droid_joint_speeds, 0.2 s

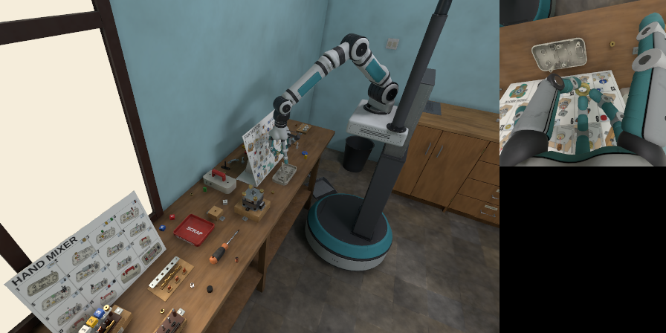R joints -53 42 87 0 51 25, 426 483 198, 0 0 -100, 89 46 0, 21, tips 0 -18 147, 106 -34 135, 11 15 147, -11 16 147, -106 -35 135. Torso joints 742. Base. Camera -16 1551 958, 40 -70 -60, -86 -50 2

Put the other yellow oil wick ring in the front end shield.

[0.00, 0.00, -0.01, 0.00, 0.00, 0.00, 0.96, 0.000, 0.000, 0.000, 0.000, 0.000, 0.000, 0.000, 0.000, 0.000, 0.000, 0.000, 0.000, 0.000, 0.000, 0.000, 0.000, -0.004, 0.142, -0.01]
